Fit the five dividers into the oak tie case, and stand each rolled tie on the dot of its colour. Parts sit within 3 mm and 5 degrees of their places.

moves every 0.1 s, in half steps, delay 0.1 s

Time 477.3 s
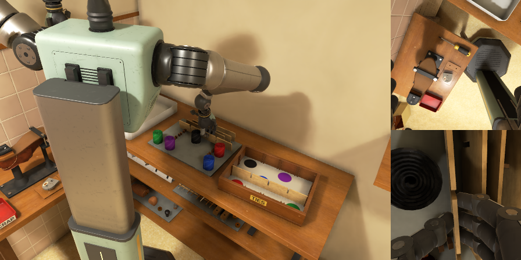C535 R522714557519595524556469577000t500491644i523508647m500508646r477507646e556607495 L363605552501600500597499476126t500576645i523426647m500426647r477426647e316519494

R501444498e510472503
R501424496e515460503
R504406495500496500500e522452496
R509406491500488500500
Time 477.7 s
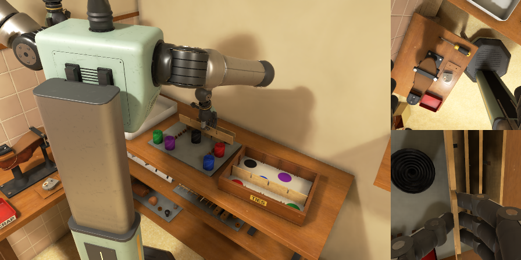C535 R522701557518595525556469577000t500491644i523508647m500508646r477507646e558601495 L363605552501600499597499476126t500576645i523426647m500426647r477426647e316519494

R526424477499466502500
R544450460498444503500
R554472452498432503500
R555490451496428502500
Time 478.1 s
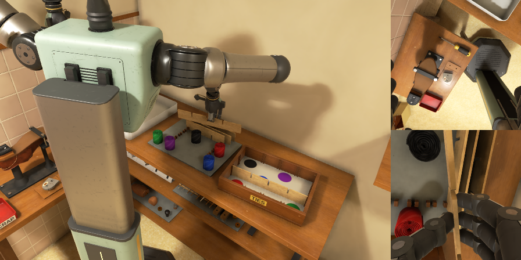C535 R528687551509596528531471591000t500491644i523508647m500508646r477508646e568592484 L363605552501600499597499476126t500576645i523426647m500426647r477426647e316519494

R551498453496428502500
R550498455497428500500e527476428
R550498455497428500500e519474442
R550498455497428500500
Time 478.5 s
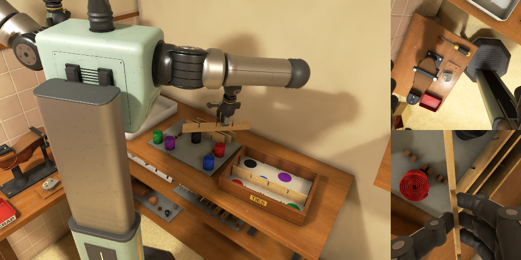C535 R539687541494596526481474595000t500491644i523508647m500508646r477507646e576587466 L363604552501600500597499476126t500576645i523426647m500426647r477426647e316519494

R549498452496428499500
R549500452496426499500
R549500452495426496500
R549498452495428496500
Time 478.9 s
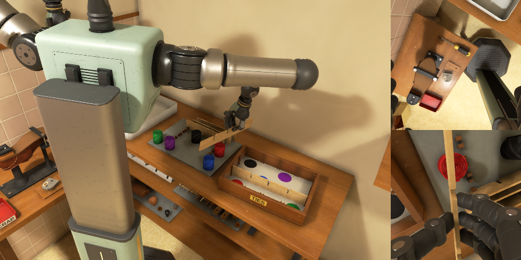C535 R549687531482597515435476572000t500491644i523508647m500508646r477508646e579583456 L363604552501600500597499476126t500576645i523426647m500426647r477426647e316519494

R547498452495430496500
R547498452498428496500
R547498452498428496500
R546498449496426495500
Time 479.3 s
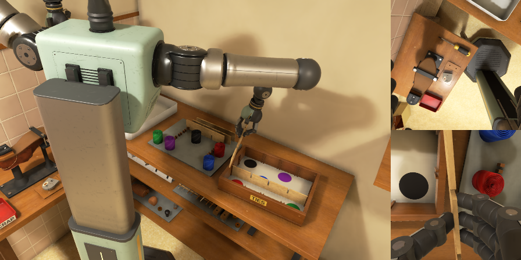C535 R560687520479598502407479529000t500491644i523508647m500508646r477507646e579582454 L363605552501600500597499476126t500576645i523426647m500426647r477426647e316519494

R548498451497428493500e501488506
R548498451499428494500
R548498451499428494500
R546500449500428493500
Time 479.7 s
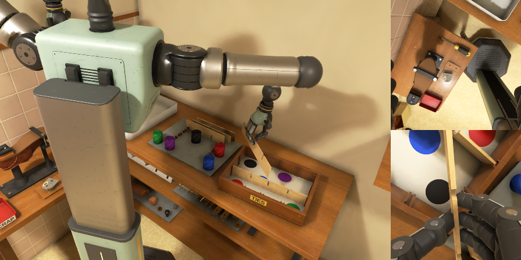C535 R570687510484598491404483477000t500491644i523508647m500508646r477507646e579580453 L363604552501600500597499476126t500576645i523426647m500426647r477426647e316518494

R548500451500428493500
R548502451500430493500
R547514452502432494500
R540524458502440497500
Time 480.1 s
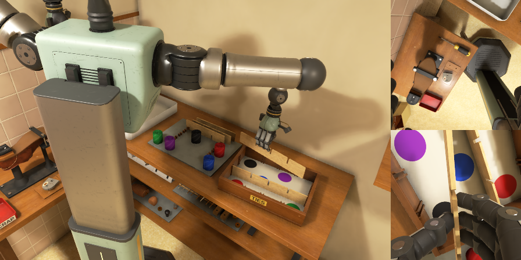C535 R581688499495599486428487432000t500491644i523508647m500508646r477507646e580579448 L363604552501600500597499476126t500576645i523426647m500426647r477426647e316519494

R525528471501462496500
R511526488500482497500
R500514497
hold
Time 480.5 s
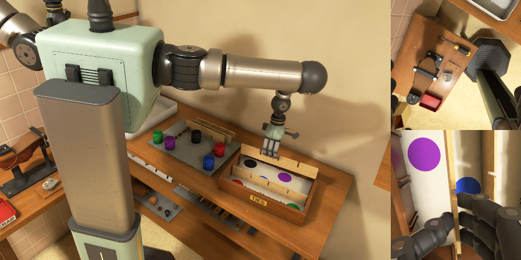C535 R586694494500599485447487416000t500491644i523508647m500508646r477507646e580580445 L364604552501600500597499476126t500576645i523426647m500426647r477426647e316519494

hold
hold
hold
R498498499
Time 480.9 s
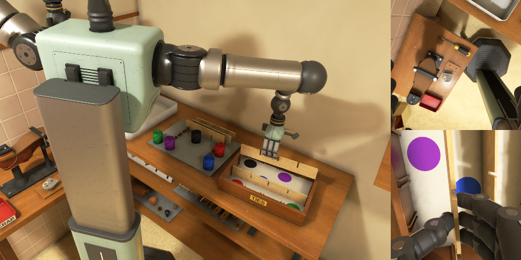C535 R586694494500599485447487416000t500491644i523508647m500508646r477507646e580580445 L363604552501600500597499476126t500576645i523426647m500426647r477426647e316519494

R497498500
hold
hold
hold
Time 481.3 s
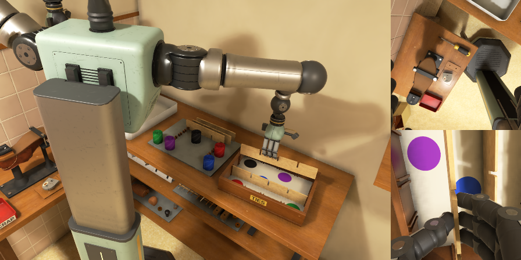C535 R586694494500599485447487416000t500491644i523508647m500508646r477507646e580580445 L364604552501600500597499476126t500576645i523426647m500426647r477426647e316519494

R498504499
R498510499501498498500
R498516499
R498518499
R496516499
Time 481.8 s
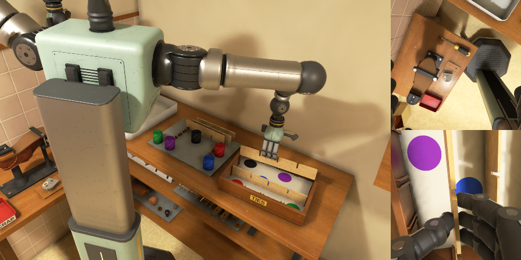C535 R586696495501599486448488416000t500491644i523508647m500508646r477507646e580581446 L363604552501600500597499476126t500576645i523426647m500426647r477426647e316519494

R494514501500500503500
R498514499504500508500
R500516497506500509500t500530481i500481490m500483491
R500516497505500506500
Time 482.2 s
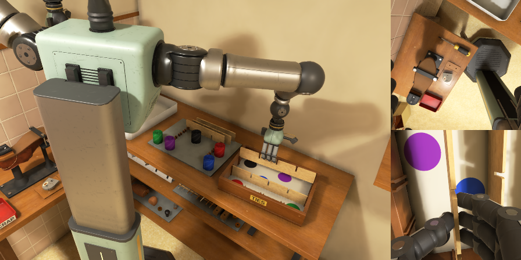C535 R586700494498599486448487416000t500491644i523508647m500508646r477507646e580582447 L364604552501600500597499476126t500576645i523426647m500426647r477426647e316518494

R500514497
hold
R498500499
hold
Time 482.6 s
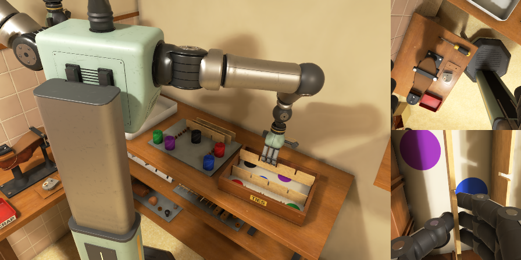C535 R586703494495599488448488415000t500491644i523508646m500508646r477507646e580583447 L364604552501600500597499476126t500576645i523426647m500426647r477426647e316519494

hold
R498508499
R498518499
R498526499e498506523
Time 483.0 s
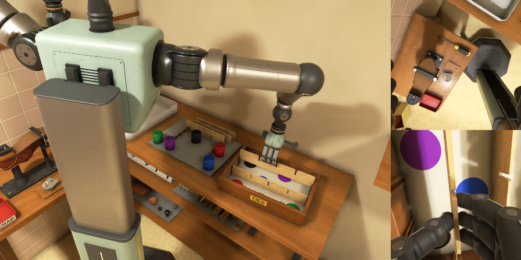C535 R586704494495599489448488415000t500491644i523508646m500508646r477507646e579583448 L363604552501600500597499476126t500576645i523426647m500426647r477426647e316518494

R498530499
R498532499
R497530498
R498520499
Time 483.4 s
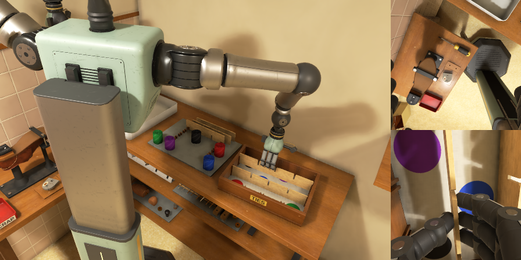C535 R586711494495599488448488415000t500491644i523508646m500508646r477507646e579585452 L364604552501600500597499476126t500576645i523426647m500426647r477426647e316518494

R498510499
R497504498
hold
hold
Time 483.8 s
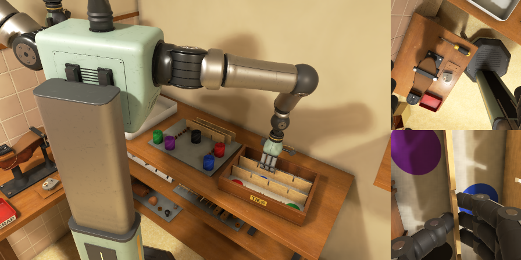C535 R587714494496599489448488415000t500491644i523508646m500508646r477507646e579587454 L363604552501600500597499476126t500576645i523426647m500426647r477426647e316518494

hold
Rt500516492i500490496m500491496r500491496
Rt500499500i500499500m500499500r500499500
Ri500501500m500501500r500501500
hold
Rt500500499i500501500m500501500r500501500
Ri500501500m500501500r500501500
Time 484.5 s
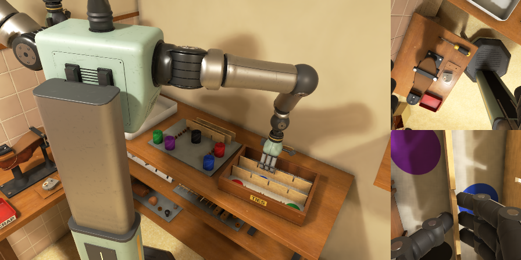C535 R586714494496599489448488415002t500489645i523509647m500509647r477509647e579587454 L363605552501600500597499476126t500576645i523426647m500426647r477426647e316518494

R498498499t500496500i500505500m500505500r500505500
Rt500494500i500506499
Ri500504500
Rt500497500
